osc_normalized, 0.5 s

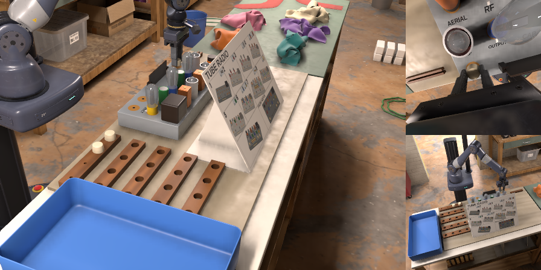R 350 445 90, 0 0 -100, 12 -99 0, 30. Base. Camera 1073 -789 750, -36 74 -57, 89 46 4

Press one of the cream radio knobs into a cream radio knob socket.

[-0.002, 0.000, -0.081, 0.000, 0.000, 0.000, 0.97, 0.000, 0.000, 0.000]
